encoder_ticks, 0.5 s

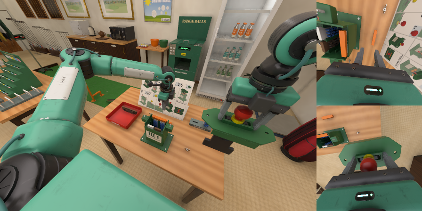R joints 120 34 -89 118 -60 93 -95, 421 -88 394, 0 0 -100, 1 -100 0, 80. L joints 106 42 -112 103 -81 77 -33, 589 210 193, 1 0 -100, 100 0 1, 32. Torso joints 642. Base. Head 26 42. Camera 132 37 640, 67 32 -67, 44 -90 0
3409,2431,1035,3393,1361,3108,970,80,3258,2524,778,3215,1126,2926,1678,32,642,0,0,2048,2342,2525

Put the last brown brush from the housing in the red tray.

3410,2430,1035,3393,1361,3108,970,70,3317,2617,768,3467,1111,2934,1835,32,643,0,0,2048,2342,2525
